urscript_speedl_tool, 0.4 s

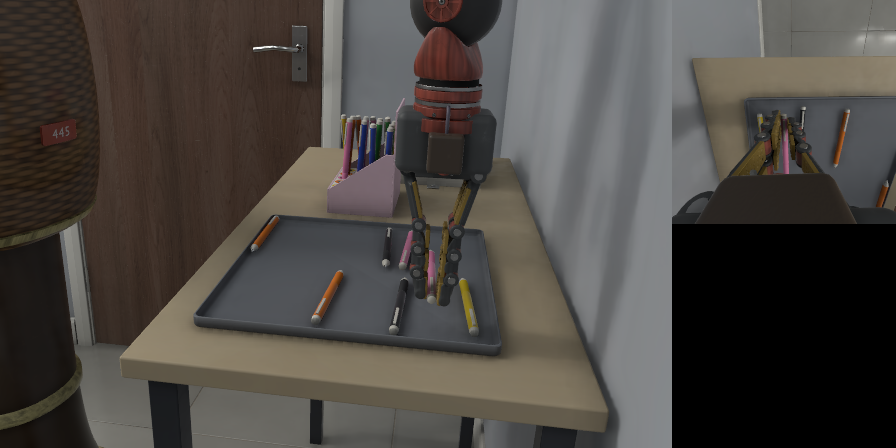R 108 282 615, 0 100 -1, -99 0 13, 10. Base. Camera 347, 1 34 94, 100 -2 0

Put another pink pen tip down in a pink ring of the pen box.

speedl(in_tool([-0.007, 0.001, -0.006, 0.00, 0.00, -0.01]), a=5)
rq_move(255)
set_base([0.000, 0.000, 0.000])
